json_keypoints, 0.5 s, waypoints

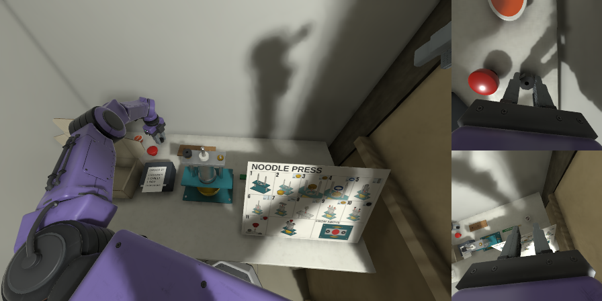R 500 -199 574, 50 5 -87, 11 -99 0, 28. L 569 547 24, 0 0 -100, 99 -11 0, 29. Base. Camera 122 25 692, 58 20 -79, 33 -94 0
{"right": {"points": [439.7, -204.9, 678.2, 497.1, -175.3, 574.3, 502.1, -222.6, 574.5]}, "left": {"points": [569.6, 547.5, 143.6, 593.6, 544.2, 23.6, 545.2, 549.8, 23.6]}, "base": [0.0, 0.0, 0.000]}

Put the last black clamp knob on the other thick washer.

{"right": {"points": [439.2, -205.4, 678.3, 496.6, -175.8, 574.4, 501.6, -223.0, 574.6]}, "left": {"points": [549.8, 408.2, 274.6, 558.6, 403.8, 154.6, 540.2, 411.5, 154.6]}}
